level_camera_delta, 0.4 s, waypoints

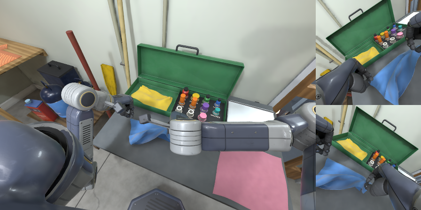R 48 459 251, -15 99 4, 30 0 95, 0, tips 16 45 123, 16 60 124, 7 45 63, -11 43 56, -22 42 51. L -119 462 327, 14 99 -8, -46 0 -89, 0, tips 9 -45 121, 20 -48 125, 7 -43 69, -10 -41 61, -22 -40 55. Base. Head 22 50. Camera 588, 0 77 64, 100 0 0

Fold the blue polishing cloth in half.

R513468508t500502499i500496499m500500501r500500501l500500500 L500500500t503500500i501498501m500500499r500500500l500500500 B500500500
